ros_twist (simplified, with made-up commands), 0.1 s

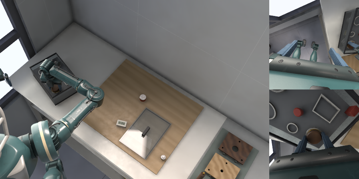R 456 -309 882, 0 0 -100, -47 -88 0, 49. L 463 -41 1028, 0 0 -100, 0 -100 0, 110. Base. Camera -525 -370 2386, 46 -21 -86, -36 -93 3

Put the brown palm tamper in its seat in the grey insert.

right_twist: {linear: {x: 0.001, y: -0.001, z: -0.005}, angular: {x: 0.00, y: 0.00, z: 0.00}}
right_gripper: {position: 0.059}
left_twist: {linear: {x: 0.000, y: 0.000, z: 0.000}, angular: {x: 0.00, y: 0.00, z: 0.00}}
left_gripper: {position: 0.110}
cmd_vel: {linear: {x: 0.000, y: 0.000}, angular: {z: 0.00}}
